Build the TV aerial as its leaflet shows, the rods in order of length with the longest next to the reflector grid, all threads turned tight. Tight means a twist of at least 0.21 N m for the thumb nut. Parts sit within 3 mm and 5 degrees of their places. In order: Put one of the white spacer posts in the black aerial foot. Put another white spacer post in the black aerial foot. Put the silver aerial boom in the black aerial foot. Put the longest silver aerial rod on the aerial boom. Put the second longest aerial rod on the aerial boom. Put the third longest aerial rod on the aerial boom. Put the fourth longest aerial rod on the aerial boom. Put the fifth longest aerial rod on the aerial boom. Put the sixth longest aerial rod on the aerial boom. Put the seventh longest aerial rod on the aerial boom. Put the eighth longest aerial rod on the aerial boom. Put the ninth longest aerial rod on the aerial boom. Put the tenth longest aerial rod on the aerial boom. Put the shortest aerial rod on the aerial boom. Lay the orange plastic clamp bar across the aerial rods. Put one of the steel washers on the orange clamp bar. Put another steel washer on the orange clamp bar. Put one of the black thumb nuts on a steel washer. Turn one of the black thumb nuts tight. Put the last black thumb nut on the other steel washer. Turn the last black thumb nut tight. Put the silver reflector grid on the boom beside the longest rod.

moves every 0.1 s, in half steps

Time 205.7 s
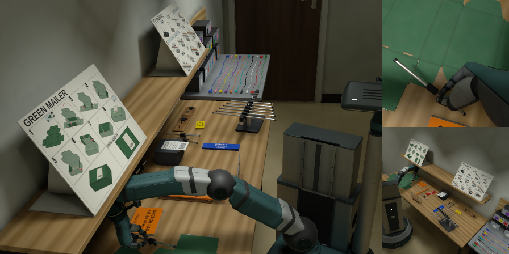C526 R448739531556566550473572436000t515538624i516556625m507544565e511685529

R604498486510530493500
R605496499510532501500
R607490523510540508500m500501498
R602478545509550513500
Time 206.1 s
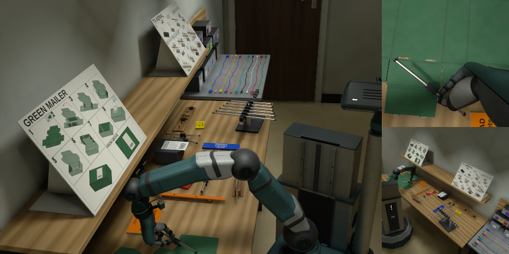C526 R471737532567564538456575450000t515538624i516556625m507544563e531668530

R585464566508558516500
R565450579509564518500
R544436591508570516500
R528426596509572513500
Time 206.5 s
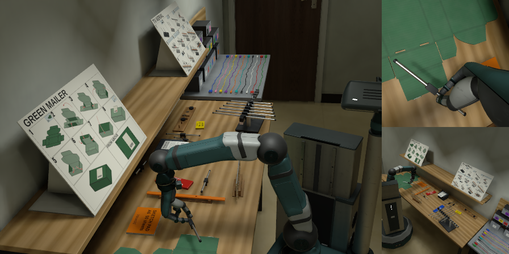C526 R483726548570571510431570483000t515538624i516556625m507545563e551658536

R517418601508574512500
R510414601508572512500
R505412600507568510500
R500418594506564508500
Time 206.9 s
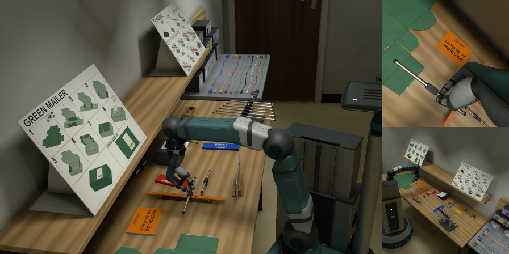C526 R485709567561577480427564523000t515538624i516556625m507545562e558657539

R498428583504554507500
R498438569504544507500
R497452553503532505500
R497464538502524503500
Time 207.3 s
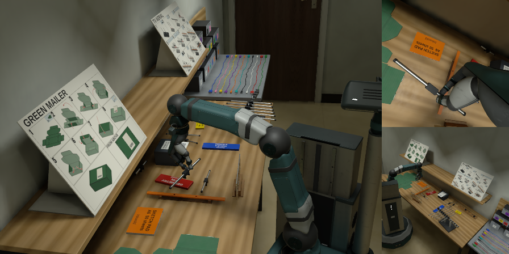C526 R485698580550580465435560546000t515538624i516556625m507545562e556658544

R497482521501512502500
hold
hold
R500500500
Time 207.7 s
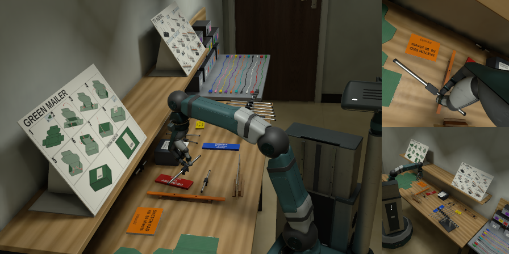C526 R484696582548580464436560548000t515538624i516556625m507545562e555658545

B500500501
B500500510
B500500528
B500500547
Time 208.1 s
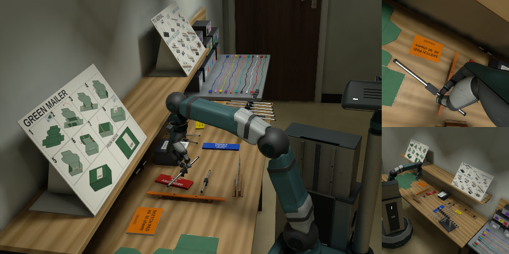C526 R483696577550580466434560545000t515538624i516556625m507545562e555658544

R501500497 B500500560
B500500562
B500500558
B500500545
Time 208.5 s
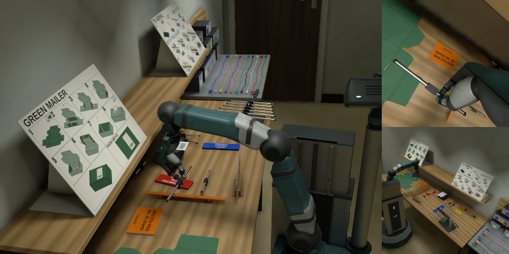C526 R479696559555580475427560533000t515538624i516556625m507545562e555658539

B500500526
B498500508
R499500503 B493500499
B485500498
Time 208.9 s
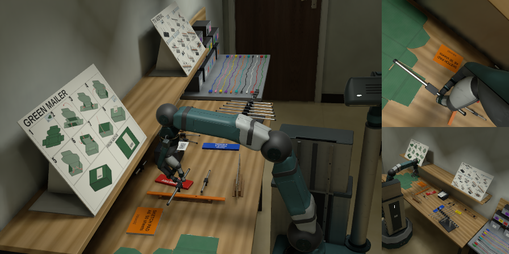C526 R479696557555580477426560531000t515538624i516556625m507545562e556658539

B476500499
B468500500
B461500500
B454500500
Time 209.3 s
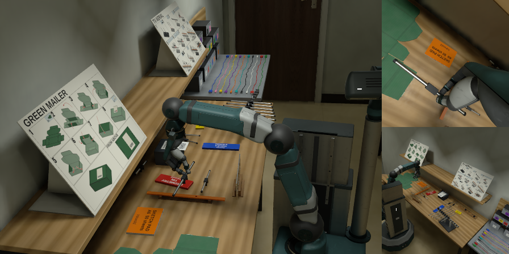C526 R483696571555580477426560531000t515538624i516556625m507545562e560658550

B447500500
B441500500
B436500500
B432500500
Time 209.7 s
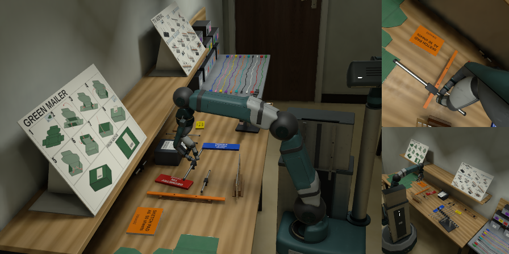C526 R492696594555580477426560531000t515538624i516556625m507545562e568658572

B429500500
B427500500
B425500500
B424500500
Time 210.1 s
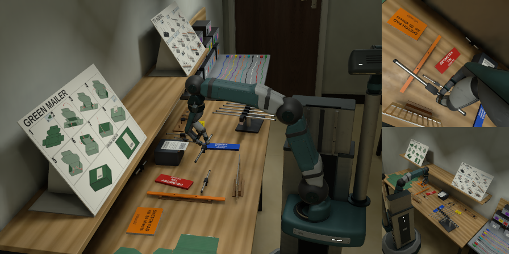C526 R502696623555580477426560531000t515538624i516556625m507545562e577658601

B425500500
B427500500
B429500500
B432500500
